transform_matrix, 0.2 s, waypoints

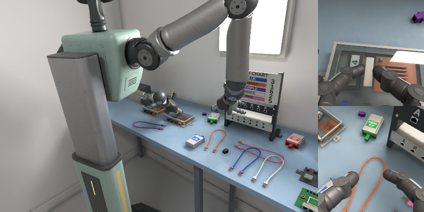R 341 -440 181, 62 35 -70, 50 -87 0, 33, tips 0 -26 145, 23 103 129, 0 25 147, -23 101 131. L 485 -121 49, 69 -14 -71, -23 -97 -3, 7, tips 0 10 143, 23 -77 145, 0 -14 147, -23 -77 145. Base. Camera -632 -690 660, 77 49 -40, 50 -86 -9
right matrix: 0.609 0.497 0.618 0.341 0.352 -0.868 0.351 -0.440 0.711 0.004 -0.703 0.181; gripper: 0.033; thumb: 0.000 -0.026 0.145; index: 0.023 0.103 0.129; middle: 0.000 0.025 0.147; ring: -0.023 0.101 0.131
left matrix: 0.687 -0.226 0.691 0.485 -0.179 -0.974 -0.141 -0.121 0.704 -0.027 -0.709 0.049; gripper: 0.007; thumb: 0.000 0.010 0.143; index: 0.023 -0.077 0.145; middle: 0.000 -0.014 0.147; ring: -0.023 -0.077 0.145
base: 0.000 0.000 0.000

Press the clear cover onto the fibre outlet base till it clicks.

right matrix: 0.610 0.497 0.617 0.343 0.352 -0.868 0.351 -0.441 0.710 0.003 -0.704 0.180; index: 0.023 0.102 0.129; ring: -0.023 0.102 0.130
left matrix: 0.695 -0.229 0.682 0.485 -0.203 -0.972 -0.119 -0.118 0.690 -0.056 -0.722 0.048; gripper: 0.000; thumb: 0.000 0.007 0.142; middle: 0.000 -0.002 0.143; ring: -0.023 -0.078 0.146
